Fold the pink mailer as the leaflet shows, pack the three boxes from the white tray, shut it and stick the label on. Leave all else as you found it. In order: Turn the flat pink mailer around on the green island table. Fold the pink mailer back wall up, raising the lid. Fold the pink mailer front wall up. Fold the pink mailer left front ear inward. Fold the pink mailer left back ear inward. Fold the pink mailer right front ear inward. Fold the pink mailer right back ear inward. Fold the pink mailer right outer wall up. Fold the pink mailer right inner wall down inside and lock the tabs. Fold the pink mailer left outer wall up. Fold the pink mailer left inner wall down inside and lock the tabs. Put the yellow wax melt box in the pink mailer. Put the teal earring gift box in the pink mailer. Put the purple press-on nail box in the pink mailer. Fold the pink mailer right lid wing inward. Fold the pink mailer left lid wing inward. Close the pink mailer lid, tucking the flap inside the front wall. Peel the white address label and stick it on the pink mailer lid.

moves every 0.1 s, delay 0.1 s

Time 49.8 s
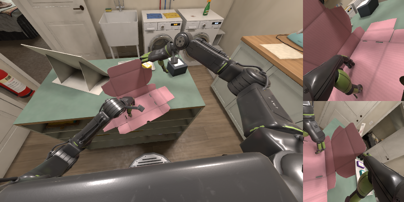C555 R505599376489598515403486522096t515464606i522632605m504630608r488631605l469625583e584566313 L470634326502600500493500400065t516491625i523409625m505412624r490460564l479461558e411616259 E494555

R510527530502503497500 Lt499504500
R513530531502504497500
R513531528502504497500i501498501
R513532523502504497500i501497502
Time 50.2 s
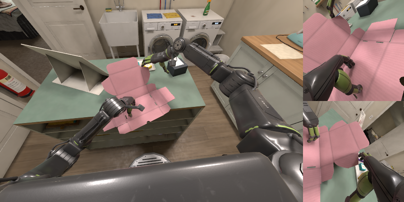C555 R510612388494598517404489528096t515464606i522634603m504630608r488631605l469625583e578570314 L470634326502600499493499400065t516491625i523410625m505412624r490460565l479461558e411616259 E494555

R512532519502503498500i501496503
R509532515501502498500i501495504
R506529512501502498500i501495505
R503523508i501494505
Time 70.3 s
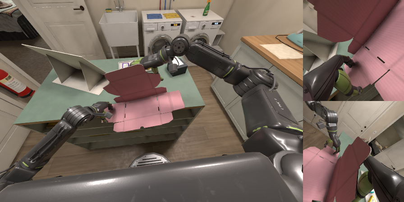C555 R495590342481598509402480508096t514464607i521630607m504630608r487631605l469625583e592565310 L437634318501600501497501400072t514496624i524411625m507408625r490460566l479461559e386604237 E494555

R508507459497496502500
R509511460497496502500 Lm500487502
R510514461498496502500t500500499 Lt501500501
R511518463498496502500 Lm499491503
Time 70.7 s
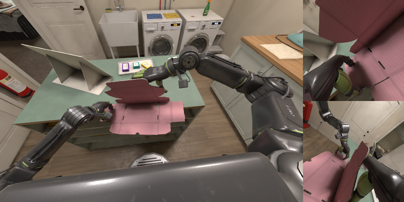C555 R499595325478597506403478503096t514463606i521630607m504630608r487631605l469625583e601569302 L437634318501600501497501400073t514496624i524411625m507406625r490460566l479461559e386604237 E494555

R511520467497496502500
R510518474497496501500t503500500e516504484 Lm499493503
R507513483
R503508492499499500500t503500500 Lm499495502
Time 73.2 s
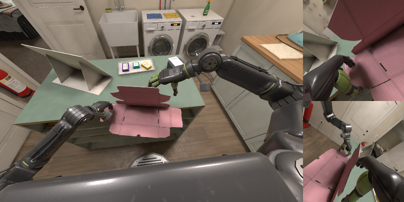C555 R515591329480598508403479509096t515482620i521597626m504599625r487599621l472599605e612564292 L437634319502600502496502400071t515496625i524411625m506409625r490460566l479461559e386604237 E494555

R523496528501502498500t500512504i500489500m500488500r500487500l500496502 Lm498506502
R526498525501502498500t500513503i501489500m500488500r500487500l500490503
R529499522501502499500t500510501i501491500m500495500r500495500l500490503
R531499516500502499500t500512500i500496500m500495500r500495500l500491502e510493489 Lm499506502
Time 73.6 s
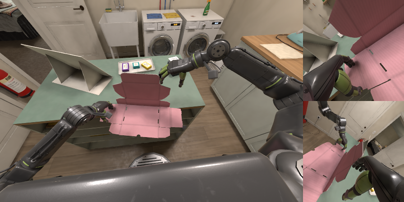C555 R529590341482598510403481512071t515497625i521583626m504583625r488582621l473589609e615563290 L437634319502600502496502400071t515496624i524411625m506409625r490460566l479461559e386604237 E494555

R532498508500502498500t500510500i500496500m500496500l500494500
R532497497498503497500t500511500l500495500 Lm499507502
R530497486496504496500i500499500m499500500
R527495478496505496500t501515499i500491499m500496499
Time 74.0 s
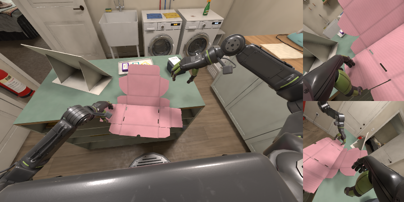C555 R543589341486599507403485517056t515509625i521580626m504580625r488580621l472582609e621560282 L437634319502600502496502400071t515496624i524411625m506409625r490460566l479461559e386604236 E494555

R524494476495505496500t500504500i500499500m499500500
R517495481496503496500t500504500i500499500m500498500
R510496488497502497500t499498500i500504500m500501500 Lm499508502
R504498495m500501500 Lt500500501
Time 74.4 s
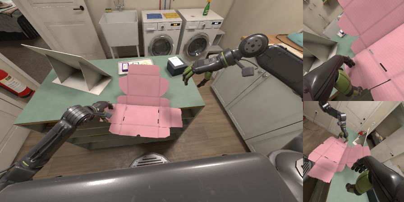C555 R551587333491600503403491522048t515515624i521577625m504578625r488580621l472582609e625556273 L437634319501600502496502400071t515496624i524411625m506409625r490460566l479461559e386604237 E494555

Ri500502500
hold
hold
R498499500 Lm498509502
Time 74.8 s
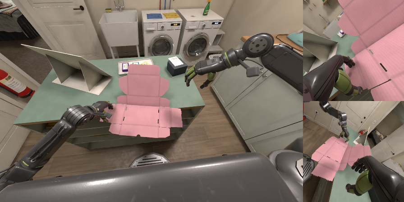C555 R552587332492600502403491523050t515514624i521579625m504579625r488580621l472582609e626556273 L437634319502600502496502400071t515496625i524411625m506410625r490460566l479461559e386604237 E494555

hold
R498499499
R498498499
R498498499
hold
Lm499509502
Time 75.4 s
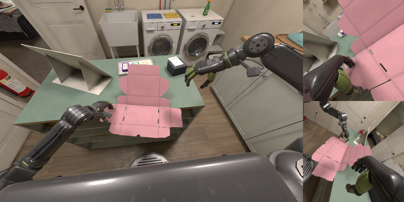C555 R552587331492600502403491523050t515514624i521579625m504579625r488580621l472582609e626556272 L437634319502600502496502400070t515495624i524411625m506410625r490460566l479461559e386604237 E494555

Lt500499499
Ri500501500 Lm499510501
Rt500495501i500507501m500504501r500495499l500499500
Rt500485501i501513501m501512501r500478490l502485498
Rt500478500i502521500m502521501r501465471l505465486 Lt500500501
Rt500479498i502520498m502522500r503466456l506459464 Lm498510502
Rm502516499r502482457l504473458
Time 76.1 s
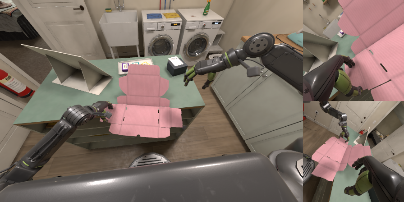C555 R552587331492600502403491523085t515496625i522598626m505595627r489551602l476556602e626556272 L437634319502600502496502400070t515496624i524411625m506410625r490460566l479461559e386604237 E494555

Rr500496476l501491466
Rr500500492
Rr500500498
R496501500500501500500r501500498l501500498
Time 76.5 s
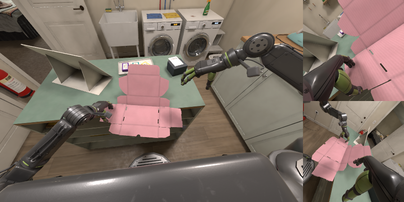C555 R552587331492600502403491523096t515488623i523605624m506606625r489540570l478538562e626556272 L437634319502600502496502400070t515495625i524411625m506410625r490460566l479461559e386604237 E494555

R491504499500503500500l501500498
R483509497499507499500r500500498
R474514496499512499500r500500498l500501499 Lt500501499m499510501
R468518495499515499500
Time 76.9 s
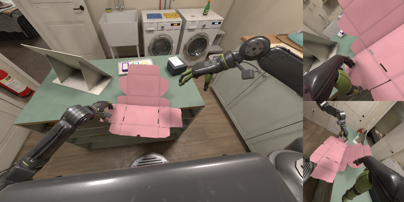C555 R548590331493600502405492531096t515488623i523605624m507606625r490540567l479538559e625557274 L437634319502600502496502400070t515495625i524411625m506410625r490460566l479461559e386604237 E494555

R465520494499516498500
R464521493499517498500
R463520494499517499500
R463520494499517499500
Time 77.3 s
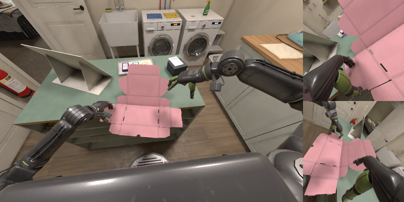C555 R531600328496600502417495556096t515488623i523605624m507606625r490540566l478539559e620562282 L437634319502600502496502400071t515496624i524411625m507410625r490460566l479461559e386604237 E494555

R464521494499518499500 Lm498510501
R463521494499518499500e472519530
R463520494499518499500
R465519492499518498500
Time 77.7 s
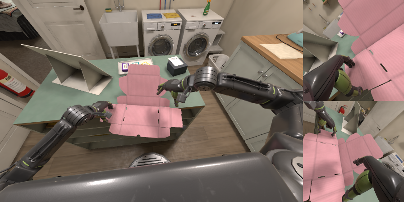C555 R516610325498600501434498575096t515488623i523605624m507606625r490540566l478539559e607571295 L437634319502600502496502400071t515496624i524411625m506411625r490460566l479461559e386604236 E494555

R468519488499517498500
R472517482499517499500 Lt500499501
R478516476499517499500
R484516476499515499500
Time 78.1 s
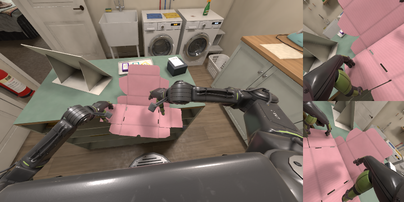C555 R506617319499600499453501588096t515488623i523605624m507606625r490540566l478539559e590582303 L437634319502600502496502400071t515496624i524411625m506411625r490460566l479461559e386604236 E494555

R489519482500511499500
R494524492500506499500
R498527503e500508495
R500524511
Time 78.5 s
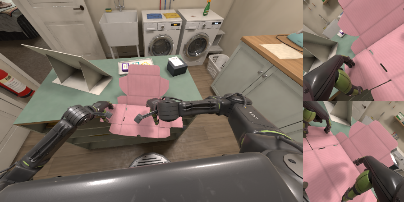C555 R502626314500600499466501594096t515488623i523605624m507606625r490540566l478539559e585589303 L437634319502600502496502400070t515496625i524411625m506410625r490460566l479461559e387604237 E494555

R501517516500499500500 Lm498510502
R501511518500497500500
R501505519500495500500
R500500519500493500500
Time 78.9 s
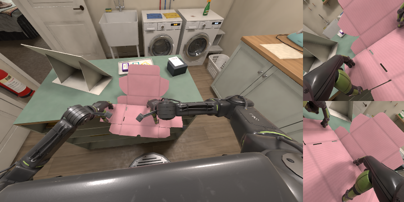C555 R503633321501600498463502593096t515488623i523605624m507605625r490540566l478539559e588588302 L437634319502600502496502400070t515496625i524411625m506411625r490460566l479461559e386604237 E494555

R501500520500492500500 Lt499500499
R501500521500492500500m499502500
R501500520500493500500m498503500 Lm500508501
R500500517500494500500
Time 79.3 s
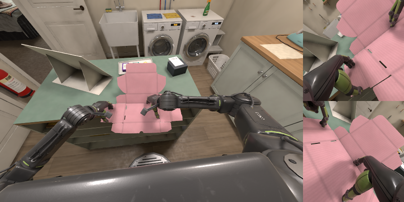C555 R503633329501600498452502588096t515488623i523605624m508604626r490540566l478539559e591585303 L437634319502600502496502400070t515496624i524411625m505412625r490460566l479461559e387604237 E494555

R500500513500496500500m497504499
R500500509500498499500 Lm500506502
R500500504500499499500
Rm498504499 Lt499498500m500505502
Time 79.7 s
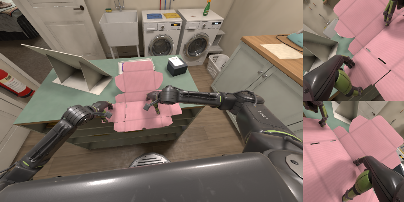C555 R503633334501600499446502584096t515488623i523605624m506605625r490540566l478539559e591583303 L437634319501600502497502400070t515497624i524411625m506413625r490460566l479461559e387604237 E494555

Lt499498501
Rm498505499 Lm500504503
R500498500t500505501i500495501m500495500 Lt499497501
R500493498 L499515495m501503502
R499485498i501495500 Lm501503502
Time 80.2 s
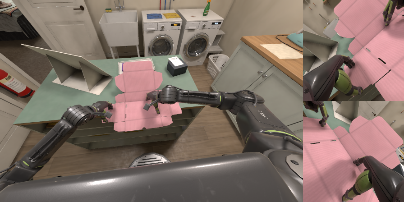C555 R503633334501600499447502585096t515490624i523602626m506604625r490540566l478539559e591583303 L437634319501600502497502400070t515496625i524411625m506413625r490460566l479461559e387604237 E494555

R496475500t500506500i501500499m501494500e499486508 L499516495m501502502
R492466506500499501500i501503498 L499516495t499497500
R487460514501498501500i500504498 Lm501501503
R485458522501497500500i500504498
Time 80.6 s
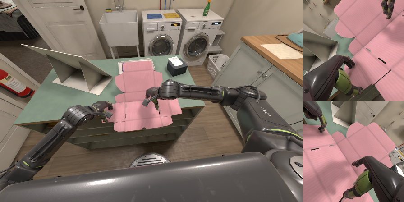C555 R501621335500600499446501584084t515497624i524595627m507597625r490540566l478539559e589576308 L436635319501600502497502400070t515497625i524411625m506413624r490460566l479461559e387604237 E494555

R482457525501497501500i500504498 Lt499496500m501500503
R481457527501497501500
R481457527502497501500i501504498
R481459529502498501500i501504498e479475513 Lm500499504
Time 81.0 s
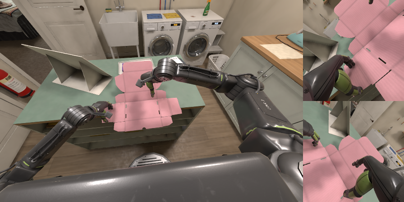C555 R493600348499600502442498581083t515498624i523595627m507596625r490540566l478539559e581567314 L436635319501600502497502400070t515496624i524411625m506412624r490460566l479461559e387604237 E494555

R480463531501498501500i501504498
R478467535i500504498 Lm500499504
R476471538i500504498 Lm501498504
R477478540i500504498
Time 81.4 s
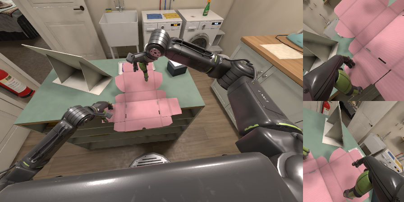C555 R485587360498600502440497580083t515498624i524595627m507596625r490540566l478539559e568558319 L436635319501600502497502400070t515496624i524411625m506412625r490460566l479461559e387604237 E494555

R479488542i500504498 Lm501497504
R484502539i500504498
R489516531i501504498
R494526520i501504498 L500517496t498496500m500496503
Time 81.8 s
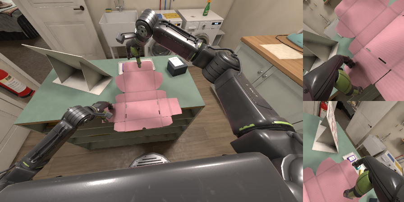C555 R477583377498600502440497580083t515498624i523595627m507596625r490540566l478539559e555556321 L437635319501600502497502400070t515496624i524411625m506412625r490460566l479461559e387604236 E494555

R498530507501500500500i501504498
R502525494501499500500i500504498 Lm500495503
R504514483501498500500i500504497e517507499
R505502474500496500500i500504498 Lm501495503
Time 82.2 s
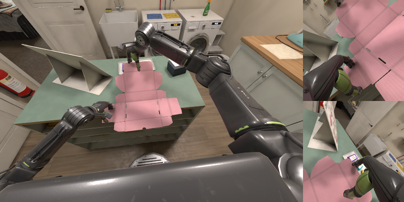C555 R477593378498600503440496580085t515498624i524595627m506601624r490540566l478539559e558560320 L437635319501600502497502400070t515496624i524411625m506412625r490460566l479461559e387605236 E494555

R505492466498494499500m502491501 Lm501494503
R505487461498492499500i500499499m503485502 Lt499495500
R505487458497491498500i500498500m506479504
R505490456496490498500m507476504 Lt500495500m501493504
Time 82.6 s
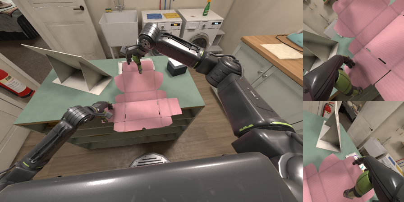C555 R479586366496600507434492575092t515498624i524597625m500612622r490540566l478539559e567559319 L436634319501600502497502400070t514496624i524411625m506412625r490460566l479461559e386604236 E494555

R505495455495490497500m508472504
R505500454494489496500m509468503 Lm502493503
R505506453493489495500m509466503e513500497
R506511454493490494500m507468501e512500497 Lm502493503
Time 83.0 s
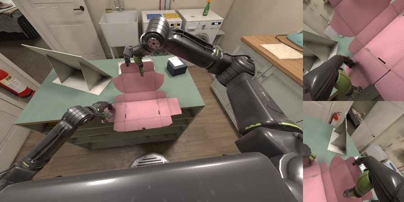C555 R482580348495600506426492567083t514498624i524596626m506596625r490540566l478539559e573558318 L436635319501600502497502400069t514495624i524411625m506411625r490460566l479461559e386604237 E494555

R507501460495491496500m500501500e509496498
R508502461495492496500m498515500 Lt500497500
R509505461496493496500m498517501
R508508462497494496500m498510500 Lm501493503
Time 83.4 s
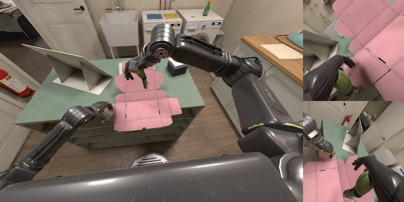C555 R486582329500600500418500557080t515498624i524596626m508590625r490540566l478539559e578557317 L436634319501600502497502400069t515495624i524411625m507411625r490460566l479461559e387604237 E494555

R507511465497494496500m499504500
R506511471497495496500 Lt500498500
R505509480498497497500
R502506489498498498500 Lt500498501
